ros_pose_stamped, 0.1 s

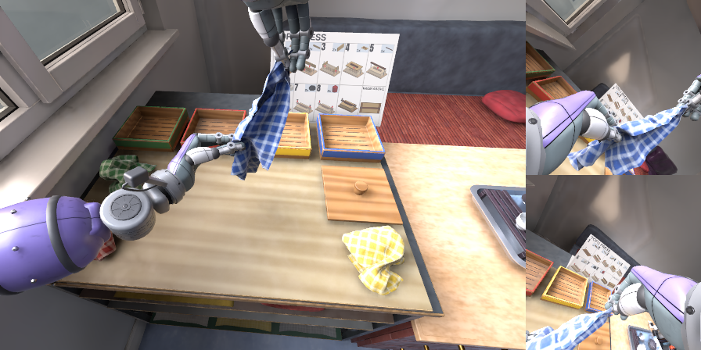R 540 -32 377, 4 -24 -97, 90 -42 14, 0, tips 12 51 123, 22 49 125, 2 51 127, -13 47 122. L 511 52 231, 29 -96 -5, -96 -29 -1, 0, tips 16 -41 126, 22 -55 127, 5 -53 127, -13 -48 122. Base. Head 0 50. Camera 172 0 540, 64 0 -77, 0 -100 0
right_pose: {position: {x: 0.5402, y: -0.0324, z: 0.3771}, orientation: {x: 0.840, y: 0.529, z: -0.045, w: 0.113}}
right_gripper: {position: 0.0000}
right_thumb: {thumb_x: 0.0123, thumb_y: 0.0508, thumb_z: 0.1227}
right_index: {index_x: 0.0222, index_y: 0.0491, index_z: 0.1253}
right_middle: {middle_x: 0.0023, middle_y: 0.0514, middle_z: 0.1272}
right_ring: {ring_x: -0.0126, ring_y: 0.0471, ring_z: 0.1219}
left_pose: {position: {x: 0.5105, y: 0.0520, z: 0.2307}, orientation: {x: 0.579, y: -0.434, z: 0.555, w: 0.411}}
left_gripper: {position: 0.0000}
left_thumb: {thumb_x: 0.0158, thumb_y: -0.0411, thumb_z: 0.1260}
left_index: {index_x: 0.0217, index_y: -0.0552, index_z: 0.1270}
left_middle: {middle_x: 0.0047, middle_y: -0.0531, middle_z: 0.1273}
left_ring: {ring_x: -0.0127, ring_y: -0.0477, ring_z: 0.1224}
base: {forward: 0.0000, left: 0.0000, turn_left: 0.000}
head: {pan: 0.002, tilt: 0.872}

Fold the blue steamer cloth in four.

right_pose: {position: {x: 0.5407, y: -0.0262, z: 0.3863}, orientation: {x: 0.831, y: 0.537, z: -0.072, w: 0.126}}
right_thumb: {thumb_x: 0.0210, thumb_y: 0.0868, thumb_z: 0.0995}
right_index: {index_x: 0.0176, index_y: 0.0229, index_z: 0.1112}
right_middle: {middle_x: 0.0059, middle_y: 0.0341, middle_z: 0.1177}
left_pose: {position: {x: 0.5143, y: 0.0517, z: 0.2297}, orientation: {x: 0.561, y: -0.457, z: 0.538, w: 0.432}}
left_thumb: {thumb_x: 0.0215, thumb_y: -0.0903, thumb_z: 0.0976}
left_index: {index_x: 0.0178, index_y: -0.0251, index_z: 0.1115}
left_middle: {middle_x: 0.0050, middle_y: -0.0374, middle_z: 0.1183}
left_ring: {ring_x: -0.0125, ring_y: -0.0476, ring_z: 0.1219}
head: {pan: 0.001, tilt: 0.872}
